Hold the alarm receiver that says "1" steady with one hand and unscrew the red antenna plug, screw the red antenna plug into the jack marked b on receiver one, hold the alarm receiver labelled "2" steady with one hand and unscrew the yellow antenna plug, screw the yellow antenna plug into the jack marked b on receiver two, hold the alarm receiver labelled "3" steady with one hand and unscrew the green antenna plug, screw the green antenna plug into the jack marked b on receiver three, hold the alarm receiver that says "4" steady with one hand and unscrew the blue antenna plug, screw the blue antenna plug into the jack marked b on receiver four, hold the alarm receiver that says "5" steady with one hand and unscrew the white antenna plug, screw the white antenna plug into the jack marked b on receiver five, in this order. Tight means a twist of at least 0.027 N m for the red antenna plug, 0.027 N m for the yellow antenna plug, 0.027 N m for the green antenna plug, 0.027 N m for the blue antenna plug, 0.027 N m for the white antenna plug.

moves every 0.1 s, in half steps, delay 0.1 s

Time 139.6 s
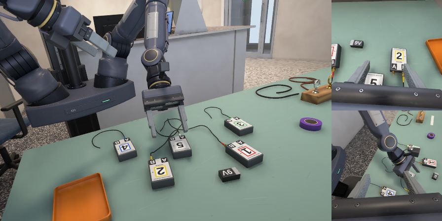C523 R461515380550566556575500434074e370456392 L503567371515570430402500479074e495470467

L598498584506492500500
L598498582504492500500
L596500580502492500500
L598504580500492500500
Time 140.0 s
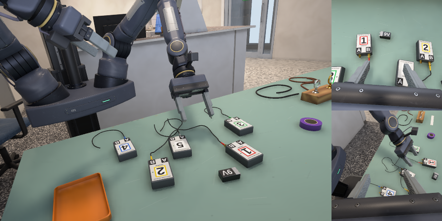C523 R461515380550566556575500434074e370456392 L524567388519572433404500473074e501468481

L592510576498492498500
L584514570496492498500
L572516562494494498500
L562516554492494498500
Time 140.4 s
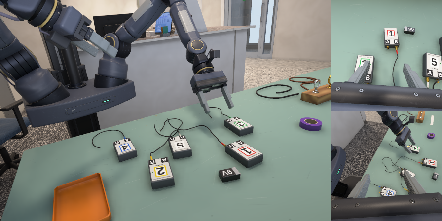C523 R461515380550566556575500434074e370456392 L542570403523570432405500468074e509474496

L550516544492496498500
L542514536492496496500
L526510524494498496500
L512502510
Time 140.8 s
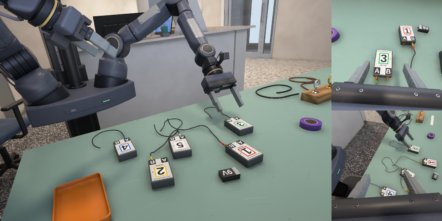C523 R461515380550566556575500434074e370456392 L551573411526566429406500466074e514483508

hold
L498498500
hold
L500510496
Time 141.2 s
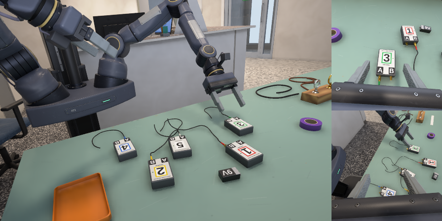C523 R461515380550566556575500434074e371456392 L552573411526565429406500466074e515483508

L504528486
L506540480
L506542478
L504536482
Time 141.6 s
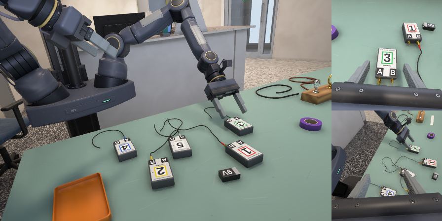C523 R461515380550566556575500434074e370456392 L553581407526566429406500466074e518491505

L504530486
L502522488
L502514492
L500508496
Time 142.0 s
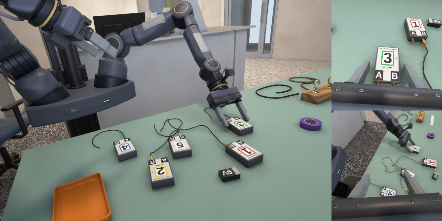C523 R461515380550566556575500434074e370456392 L554586405526565429406500466074e520496503

hold
L498498500
L498498500498498500460
L498498500498498500460
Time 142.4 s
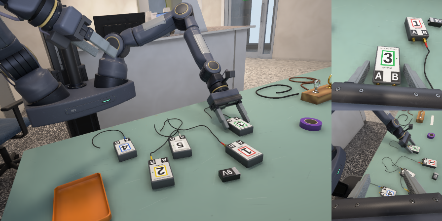C523 R461515380550566556575500434074e370456392 L554587404526565429406500465074e520497503

L498498502500500500460
hold
L498498500500500500460
L498498500500500500460
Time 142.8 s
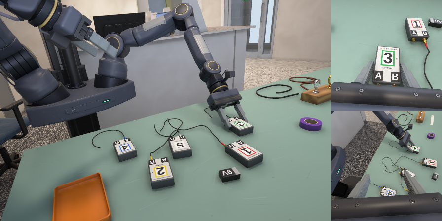C523 R461515380550566556575500434074e370456392 L554587404526565429406500465054e520497503

L498498500500500500490
L498498500500500500490
L498498500500500500490
hold
hold
L498498502
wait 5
L496498500
hold
hold
